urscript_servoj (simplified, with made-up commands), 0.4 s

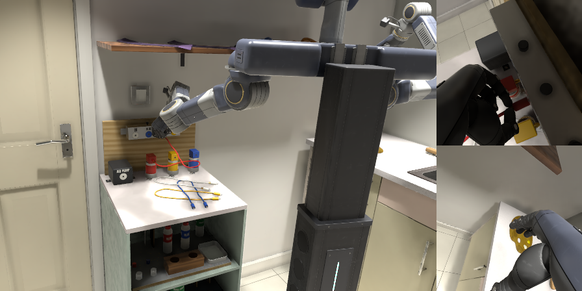R joints 92 101 -42 90 100 -100 7, 368 -440 539, 0 0 -100, 100 0 0, 96, tips 15 -12 123, 21 106 124, 4 106 125, -13 107 122, -28 104 102. L joints 34 67 -59 48 31 -88 119, 652 385 181, 38 -24 -90, 24 -91 34, 0, tips 17 -37 106, 19 -54 108, 7 -44 63, -10 -41 57, -22 -41 52. Torso joints 709. Base. Camera -856 519 640, 92 -24 -31, -23 -97 6
right: servoj([1.6110, 1.7601, -0.7339, 1.5740, 1.7496, -1.7481, 0.1178])
right: rq_move(0)
right: set_thumb([0.015, -0.012, 0.123])
right: set_index([0.021, 0.106, 0.124])
right: set_middle([0.004, 0.106, 0.125])
right: set_ring([-0.013, 0.107, 0.122])
right: set_little([-0.028, 0.104, 0.102])
left: servoj([0.5893, 1.1674, -1.0384, 0.8337, 0.5398, -1.5304, 2.0759])
left: rq_move(255)
left: set_thumb([0.017, -0.037, 0.106])
left: set_index([0.019, -0.054, 0.108])
left: set_middle([0.007, -0.044, 0.063])
left: set_ring([-0.010, -0.041, 0.057])
left: set_little([-0.022, -0.041, 0.052])
set_torso([0.709])
set_base([0.000, 0.000, 0.0000])

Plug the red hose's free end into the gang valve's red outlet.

right: servoj([1.6086, 1.7603, -0.7362, 1.5722, 1.7481, -1.7471, 0.1176])
left: servoj([0.5964, 1.1611, -1.0377, 0.8545, 0.5325, -1.5323, 2.0799])
left: rq_move(241)
left: set_thumb([0.017, -0.031, 0.106])
left: set_index([0.018, -0.060, 0.108])
left: set_middle([0.007, -0.044, 0.065])
left: set_ring([-0.010, -0.041, 0.058])
left: set_little([-0.021, -0.040, 0.052])
set_base([0.000, 0.000, -0.0005])
